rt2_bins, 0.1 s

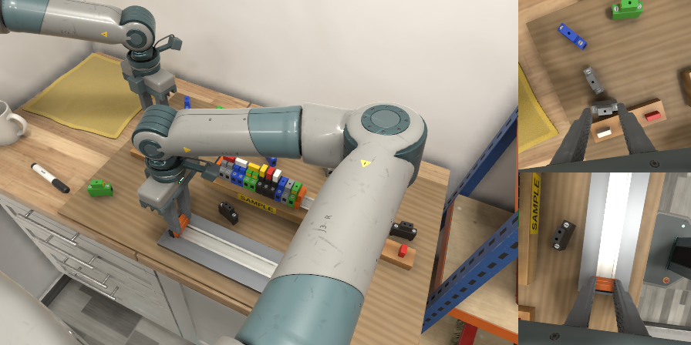R 419 76 70, 0 0 -100, -100 -7 0, 29. L 618 292 88, 0 0 -100, -13 -99 0, 44. Base. Camera 120 -258 748, 57 29 -77, 49 -87 4

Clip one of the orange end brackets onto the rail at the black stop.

0 128 128 126 128 128 128 255 128 128 128 128 128 128 167 128 128 128
